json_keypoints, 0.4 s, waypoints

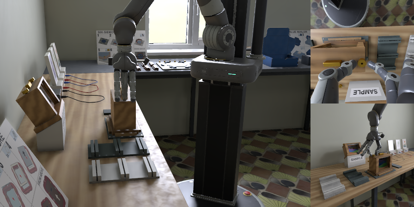R 412 -300 184, 2 1 -100, 88 48 2, 30, tips 0 -27 176, 30 120 161, 0 25 178, -30 124 157. Base. Camera 1735 382 596, -88 -36 -29, -39 92 2
{"arm": {"points": [409.8, -301.2, 303.7, 390.5, -312.2, 183.2, 434.0, -288.6, 184.3], "thumb": [0.0, -27.4, 175.5], "index": [30.3, 120.2, 161.0], "middle": [0.0, 25.4, 177.9], "ring": [-30.3, 124.2, 157.5]}, "base": [0.0, 0.0, 0.000]}

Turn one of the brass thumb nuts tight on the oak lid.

{"arm": {"points": [410.5, -300.8, 303.7, 406.7, -322.9, 183.3, 416.2, -274.2, 184.2], "thumb": [0.0, -28.3, 175.5], "index": [30.3, 124.5, 157.1], "middle": [0.0, 25.5, 177.9], "ring": [-30.3, 125.1, 156.5]}, "base": [0.1, 0.0, 0.000]}
